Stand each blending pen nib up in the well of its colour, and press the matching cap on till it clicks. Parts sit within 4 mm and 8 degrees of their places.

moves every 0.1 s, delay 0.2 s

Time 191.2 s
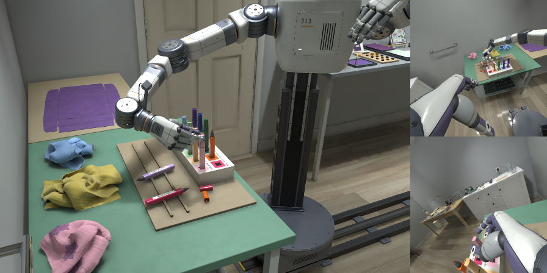C526 R491617494586541531536497407016t515525625i515569626m506543574r490541565l478539559e468578573 L612548518486594532584494553096t515512623i521394624m504394625r487393622l472396602e711506556

R478513500491495517500
R478517500491495518500
R478518501490495518500
R477518501490496518500
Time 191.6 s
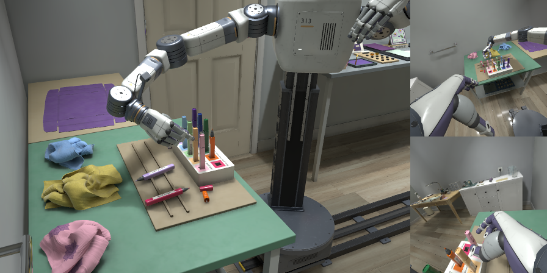C526 R482621494572563530543494410016t515525625i515569626m506543574r490540566l478539559e468575571 L612549518486594532584494553096t515512623i521394624m504394625r487393622l472396602e711506556

R477519501490496518500
R478519501490495518500
R479519501490495517500
R479519502491496517500
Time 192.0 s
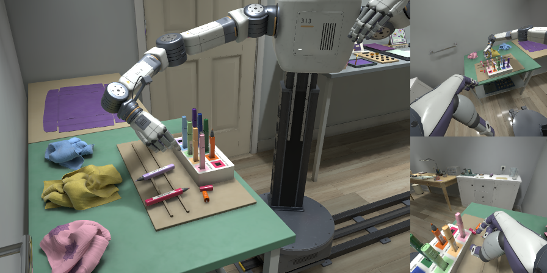C526 R472629494551583523550493414016t515525625i515569626m506543574r490540566l478539559e468574572 L612548518486594532584494553096t515512623i521394624m504394625r487393622l472396602e711506556

R478520502491496518500
R478520502490495518500
R479520501490495517500
R479520502490495517500
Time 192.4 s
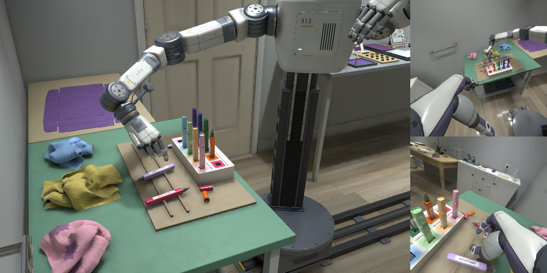C526 R462638494528595514557495418016t515525625i515569626m506543574r490540566l478539559e466574576 L612548518486594532584494553096t515512623i521394624m504394625r487393622l472396602e711506556

R482519501491496515500
R485517501493497512500
R491512501496498508500
hold
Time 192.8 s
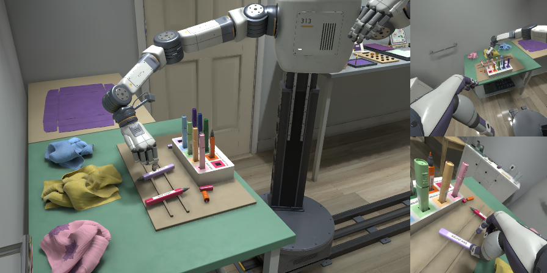C526 R453646494505600502563498422016t515525625i515569626m506543574r490540566l478539559e465574580 L612548518486594532584494553096t515512623i521394624m504394625r487393622l472396602e711506556

R499501500
hold
hold
R500507500499501501500t500505500i500494500
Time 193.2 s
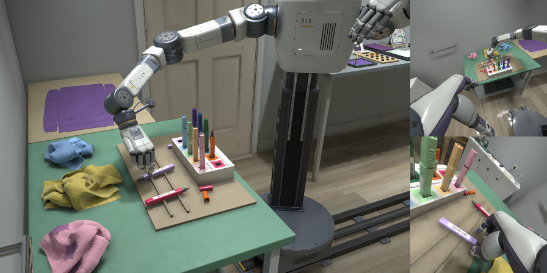C526 R451648494500600500564500423016t515525625i515569626m506543574r490540566l478539559e464574581 L612548518486594532584494553096t515512623i521394624m504394625r487393622l472396602e711506556

R500515501
R500516501t500505500i500494500
R500511500t499505500i500494500
R500505499t500504500i501494500
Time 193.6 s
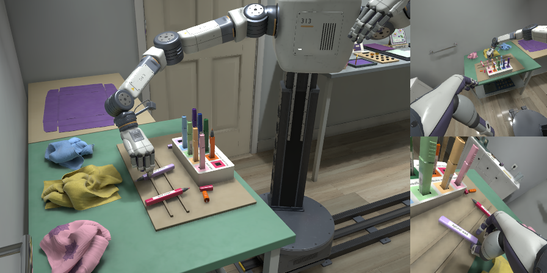C526 R451652495499600499563500423009t515529625i515564626m506543574r490540566l478539559e465576580 L612548518486594532584494553096t515512623i521394624m504394625r487393622l472396602e711506556

Rt500505500i501494500
Rt500502499i500497499
Rt501507498i501493497m500500498r500500498l501500499
Rt501508497i501492497m501500497r500500497l501500497
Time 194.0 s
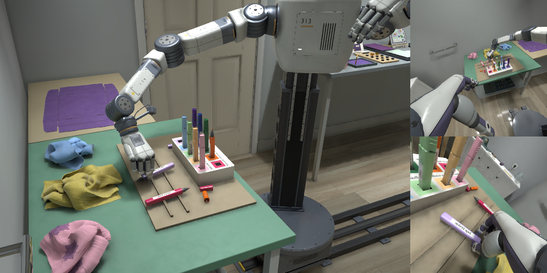C526 R451654494500600499563500423005t515532625i516560626m506544574r490540566l478539559e465577580 L612548518486594532584494553096t515512623i521394624m504394625r487393622l472396602e711506556

R500499501t501509498i501492498
R501491503498499500500m500500497r500500497l501500497
R502483506496497501500m500500497r500500497l500500498
R505477510491495502500m500500497l500500498
